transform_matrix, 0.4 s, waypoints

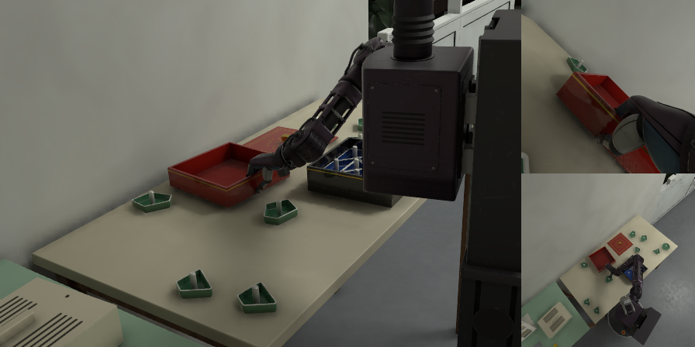R 484 -273 23, 34 -7 -94, 92 -17 35, 1, tips 14 31 104, 17 46 104, 1 44 104, -10 43 102, -23 44 92. Base. Camera -145 999 673, 40 -83 -40, -91 -40 -8
matrix: 0.185 0.921 0.342 0.484 0.983 -0.173 -0.065 -0.273 -0.001 0.348 -0.937 0.023; gripper: 0.001; thumb: 0.014 0.031 0.104; index: 0.017 0.046 0.104; middle: 0.001 0.044 0.104; ring: -0.010 0.043 0.102; little: -0.023 0.044 0.092
base: 0.000 0.000 0.000

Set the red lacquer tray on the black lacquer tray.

matrix: 0.190 0.918 0.348 0.484 0.982 -0.177 -0.069 -0.274 -0.001 0.355 -0.935 0.036; gripper: 0.000; thumb: 0.019 0.067 0.080; index: 0.016 0.027 0.094; middle: 0.004 0.034 0.099; ring: -0.010 0.038 0.099; little: -0.022 0.041 0.091
